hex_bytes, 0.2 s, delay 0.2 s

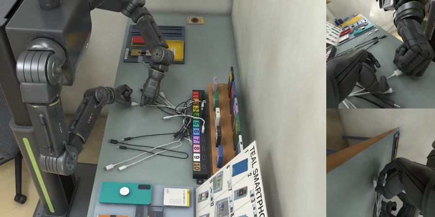R -121 1098 1131, 74 67 4, -5 0 100, 0, tips 14 33 90, 17 42 91, 5 37 57, -8 35 51, -18 34 46. L -81 1082 1115, -36 93 4, 10 0 99, 15, tips 14 -20 91, 14 -59 92, 5 -37 62, -9 -33 56, -19 -34 49. Base. Camera 1109, 0 71 71, 100 0 0

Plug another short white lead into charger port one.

80580A806800800800FFF8008008008008008008008008008008008008008008008017FB7FF800800800D15800800800800800800800800800800800800800800800800800800
